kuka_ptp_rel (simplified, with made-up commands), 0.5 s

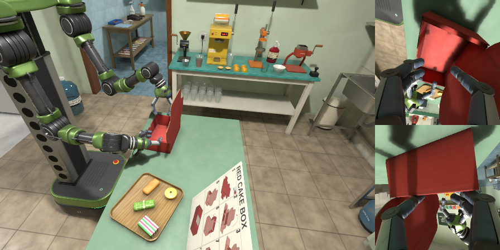R joints 16 2 101 53 -53 -160, 599 -164 863, 32 86 -40, -93 37 4, 49, tips 0 -33 145, 12 32 146, -12 33 147. L joints -21 24 101 -5 -85 -143, 608 -16 915, 0 -34 -94, 98 17 -6, 51, tips 0 35 145, 12 -34 147, -12 -33 146. Torso joints 547. Base. Camera 832 -905 1534, -7 79 -61, 99 12 4

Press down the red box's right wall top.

R: PTP_REL {A1 0.04, A2 0.33, A3 -1.69, A4 0.74, A5 0.68, A6 -1.24}
R: GRIP(50.9)
R: SET_thumb({thumb_x 0.0, thumb_y -1.4, thumb_z 0.1})
R: SET_index({index_x 0.0, index_y 0.6, index_z 1.0})
L: PTP_REL {A1 0.07, A2 0.35, A3 -0.71, A4 0.06, A5 0.20, A6 -0.02}
